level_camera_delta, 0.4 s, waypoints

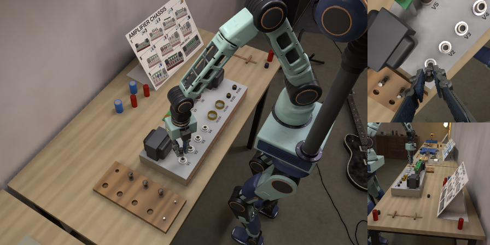R -13 1072 709, 0 100 0, 91 0 41, 20. Base. Camera 2040, 0 79 62, 100 0 0

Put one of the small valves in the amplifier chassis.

R502509501500499500492 B500500500
